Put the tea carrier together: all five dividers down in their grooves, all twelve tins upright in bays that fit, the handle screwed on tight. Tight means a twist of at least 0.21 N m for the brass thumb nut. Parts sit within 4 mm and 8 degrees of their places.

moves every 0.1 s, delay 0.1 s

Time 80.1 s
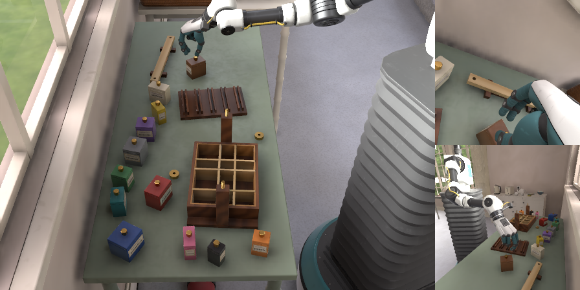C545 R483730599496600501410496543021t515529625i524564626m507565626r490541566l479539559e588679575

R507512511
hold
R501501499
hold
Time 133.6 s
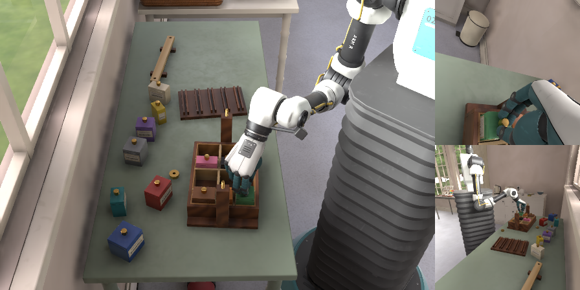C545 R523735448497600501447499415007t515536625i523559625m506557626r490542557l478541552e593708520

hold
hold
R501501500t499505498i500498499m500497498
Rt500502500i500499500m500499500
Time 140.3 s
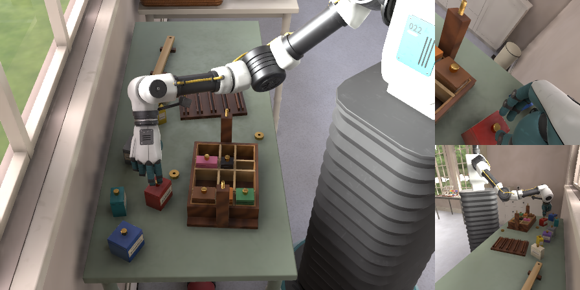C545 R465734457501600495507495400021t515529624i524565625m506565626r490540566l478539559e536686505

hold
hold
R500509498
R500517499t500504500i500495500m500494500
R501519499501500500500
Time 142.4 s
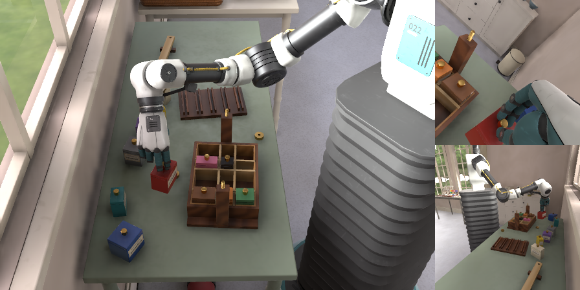C545 R472721458500600496516496401007t515534624i524557626m506554625r490540559l479540554e538687512

R558484504500490499500t501509498m500497499r500502499l500501499
R560492504500490499500
R561497504500489499500
R561500503500489499500
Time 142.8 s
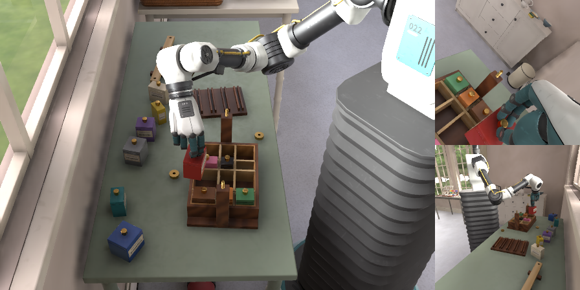C545 R493712460500600496529496404007t515534625i524557626m506555626r490542557l478541552e545688528

R558507503500490499500
R556518502500490498500
R544527501500492498500
R525532499500495499500
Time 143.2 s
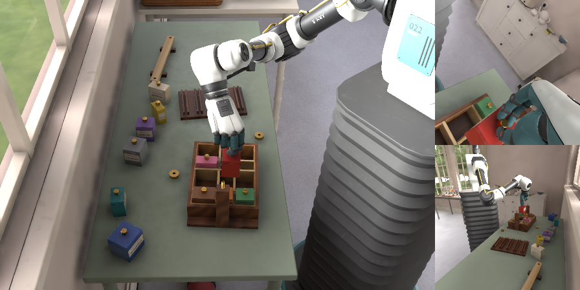C545 R516714463501600496542496409007t515534625i524557626m506555626r490543557l478542552e554687541

R509526498
R501515498
hold
R499502498
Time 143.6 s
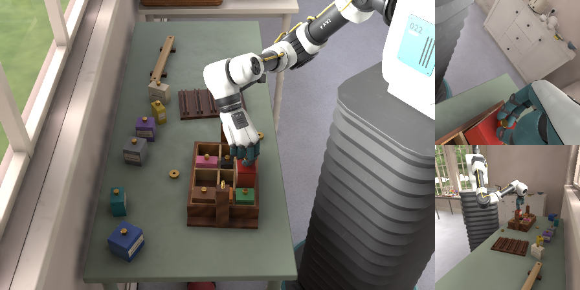C545 R523724463502600496546496411007t515534625i524557626m506555626r490543557l478542552e562693539

hold
hold
R500500497499503499500
R499500497498506498500
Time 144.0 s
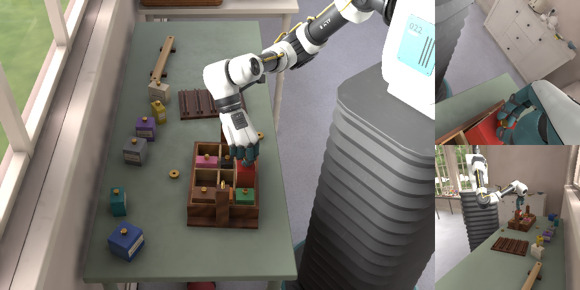C545 R523724463502600496546496411007t515534625i524557626m506555626r490543557l478542552e562693539

R499503497499506498500
R499506497
R500508497
R500508497
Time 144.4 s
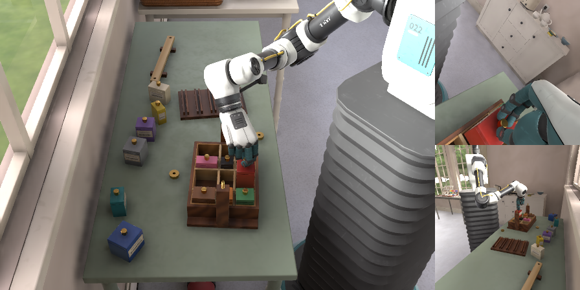C545 R523724463504600495540494408007t515534625i524557626m506555626r490543557l478542552e563692541

R500509498
R500508498t502509498i498494498
hold
R500503497
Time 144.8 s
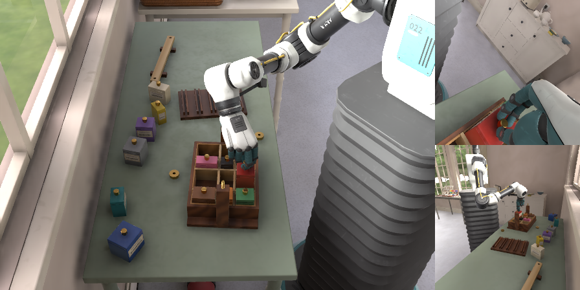C545 R523727463504600495540494409007t515534625i524557626m506555626r490543557l478542552e564693540

hold
hold
R499501498
R499504498
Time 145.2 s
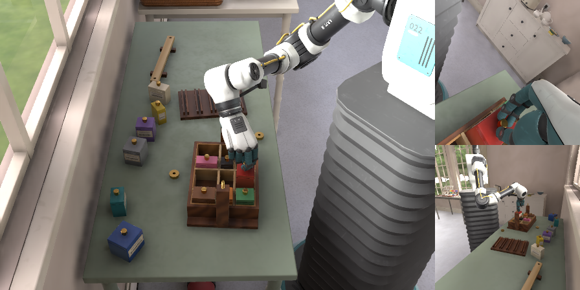C545 R523727463504600495540494409007t515534625i524557626m506554626r490543557l478542552e564693540

R499511498
R500517497
R500519498
R500518498
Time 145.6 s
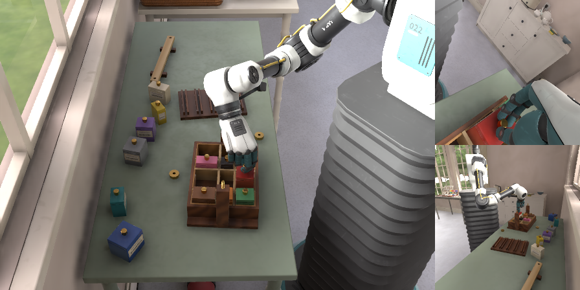C545 R523731463504600495540494409007t515534625i524557626m506554626r490543557l478542552e566695538

R500516498500500501500
R500511498
hold
Rt501509497m500498499
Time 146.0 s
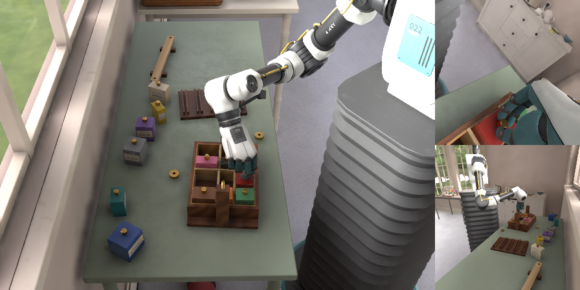C545 R523736463503600494540494409007t515534625i524557626m506554626r490543557l478542552e569697536

hold
hold
R500502498t501504499i499497499m500499500
Rt500500501i500500501m500499500
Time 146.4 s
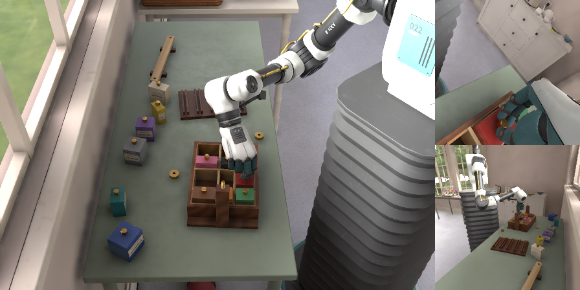C545 R523736463503600494540494409007t515534625i524557626m506555626r490543557l478542552e569697536

Rt500498500i500502500m500502500
Rt500496500i500504500m500504500
Rt500492499i500510499m500511499r500500502l500500502
Ri500508499m500511499r500500503l500499504
Rt500494499i500504499m500506499r500500504
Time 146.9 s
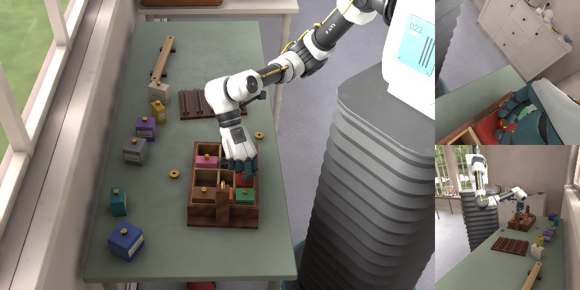C545 R523736463503600494540494409019t515529625i524564626m506562625r490542558l478541553e569697536

Rm500501500r500498505l501498503
Ri500499500l501499503
Rt500503500i500499500r500498503l501499503
Rr500500502
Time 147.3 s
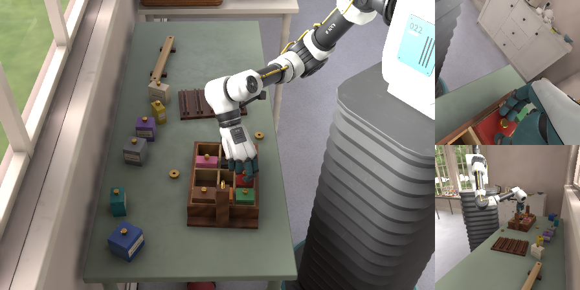C545 R523736463503600494540494409026t515525624i524566625m506565625r490541564l479539558e569697536

R499501498r500500502
R499496498
R499488498
R490484502500503500500
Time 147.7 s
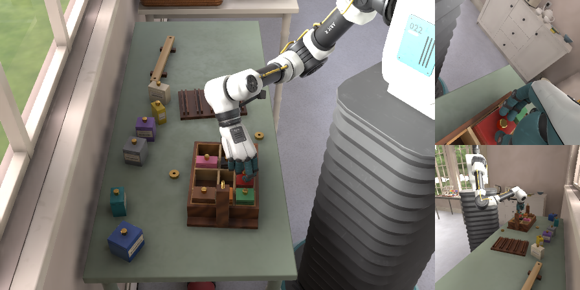C545 R523735463503600494540494409022t515528624i524565625m506565625r490540566l479539559e569697536

R475486509500507500500
R461492515500513500500
R457497517500517500500
R457500517500520500500
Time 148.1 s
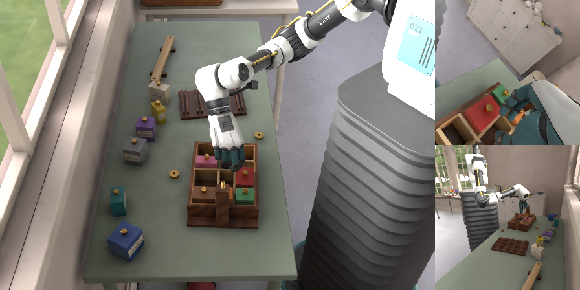C545 R515730466502600494532494405022t515528624i524565625m506565625r490540566l479539559e561690543

R458501516501520500500
R459502516501520501500
R458502516501520501500
R457502517500520501500
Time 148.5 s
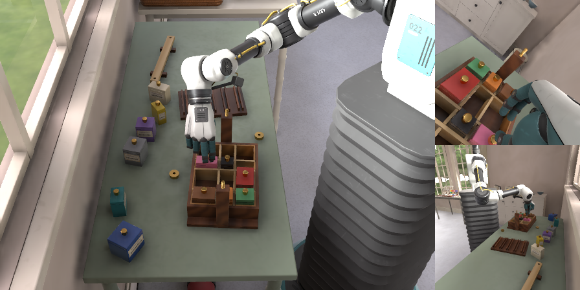C545 R496730475501600494502494400022t515528624i524565625m506565625r490540566l479539559e555682549

R457501516500520501500
R458501516501520501500
R459501516501520500500
R459501516501519500500
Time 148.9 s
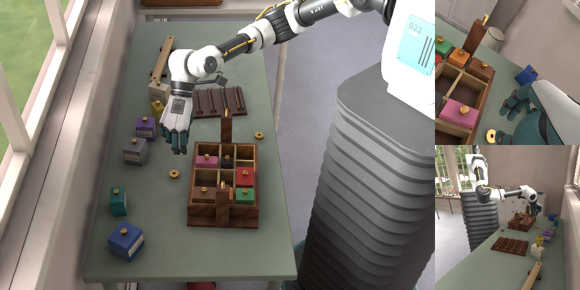C545 R481730481499600495479494402022t515528624i524565625m506565625r490540566l479539559e551678550

R458502517501520501500
R459502517501520501500
R459502517501520500500
R457501516501519500500
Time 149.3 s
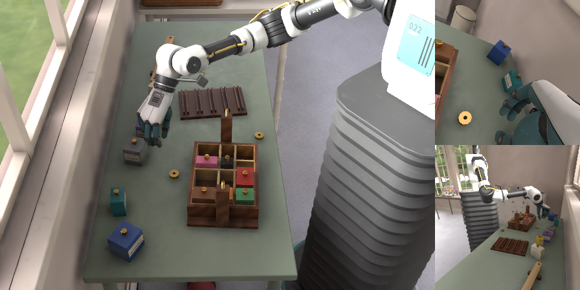C545 R463730489498600496450495413022t515528624i524565625m506565625r490540566l479539559e548679545

R456501517501519501500
R461505515501516501500
R471512511501510501500
R484514505
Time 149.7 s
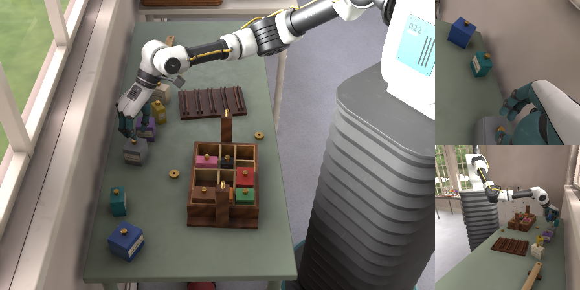C545 R447731496497600497432496427022t515528624i524565625m506565625r490540566l479539559e542681537

R494509501500501500500
hold
hold
hold
